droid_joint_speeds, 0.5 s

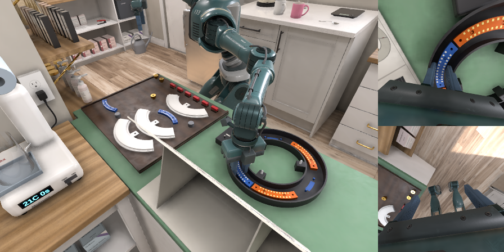R joints 119 18 -92 90 -62 97 -107, 416 -28 233, 0 0 -100, 0 -100 0, 110. L joints 97 115 -95 51 87 -89 -142, 50 798 19, 0 0 -100, -98 -21 0, 25. Torso joints 303. Base. Camera 192 1206 559, 1 -76 -65, -100 4 -5

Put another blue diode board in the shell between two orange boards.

[0.00, 0.00, 0.00, 0.00, 0.00, 0.00, 0.00, 0.00, -0.17, 0.03, 0.36, 0.24, -0.07, -0.22, 0.23, 0.78, 0.000, 0.000, 0.000, 0.000]
